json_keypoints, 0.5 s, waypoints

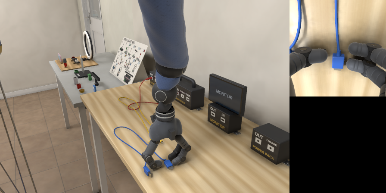R 283 -713 2, 0 0 -100, 80 -60 0, 32, tips 0 -28 158, 15 26 160, -15 26 160. Base. Camera -352 -1015 558, 79 46 -40, 48 -87 -5
{"arm": {"points": [283.5, -712.5, 122.2, 262.1, -697.2, 2.2, 303.7, -728.4, 2.1], "thumb": [0.0, -28.4, 158.2], "index": [15.2, 26.2, 159.7], "middle": [-15.2, 26.0, 159.9]}, "base": [0.0, 0.0, 0.000]}

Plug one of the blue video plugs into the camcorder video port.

{"arm": {"points": [283.7, -712.7, 121.3, 267.8, -701.6, 1.3, 298.2, -724.3, 1.2], "thumb": [0.0, -21.9, 158.2], "index": [15.2, 18.7, 160.4], "middle": [-15.2, 17.9, 159.7]}}
